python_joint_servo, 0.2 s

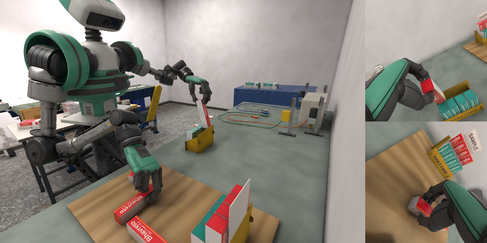R joints -12 13 4 131 -13 -87 18, 372 -337 31, -9 -24 -97, 93 -38 0, 26, tips 15 25 124, 24 66 126, 6 67 125, -10 40 67, -21 39 60. L joints 45 56 -49 131 40 -56 50, 456 67 195, 22 -31 -92, -88 34 -32, 23, tips 14 -28 124, 23 -66 125, 6 -66 125, -10 -43 56, -22 -42 51. Torso joints 333. Base. Camera 590 -684 376, -27 90 -33, 96 27 -5
right.servo_j([-0.201, 0.232, 0.071, 2.280, -0.218, -1.522, 0.306])
right.gripper.move(0.026)
right.move_thumb(0.015, 0.025, 0.124)
right.move_index(0.024, 0.066, 0.126)
right.move_middle(0.006, 0.067, 0.125)
right.move_ring(-0.010, 0.040, 0.067)
right.move_little(-0.021, 0.039, 0.060)
left.servo_j([0.793, 0.978, -0.863, 2.289, 0.694, -0.975, 0.876])
left.gripper.move(0.023)
left.move_thumb(0.014, -0.028, 0.124)
left.move_index(0.023, -0.066, 0.125)
left.move_middle(0.006, -0.066, 0.125)
left.move_ring(-0.010, -0.043, 0.056)
left.move_little(-0.022, -0.042, 0.051)
torso.move(0.333)
base.move(0.000, 0.000, 0.000)

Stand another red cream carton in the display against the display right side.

right.servo_j([-0.200, 0.232, 0.071, 2.279, -0.218, -1.521, 0.306])
right.gripper.move(0.009)
right.move_thumb(0.016, 0.035, 0.122)
right.move_index(0.023, 0.060, 0.124)
right.move_middle(0.006, 0.063, 0.123)
right.move_ring(-0.010, 0.040, 0.064)
right.move_little(-0.021, 0.039, 0.057)
left.servo_j([0.892, 0.883, -0.893, 2.173, 0.827, -1.099, 0.803])
left.gripper.move(0.008)
left.move_thumb(0.015, -0.038, 0.121)
left.move_index(0.023, -0.061, 0.124)
left.move_middle(0.006, -0.062, 0.124)
left.move_ring(-0.011, -0.043, 0.056)
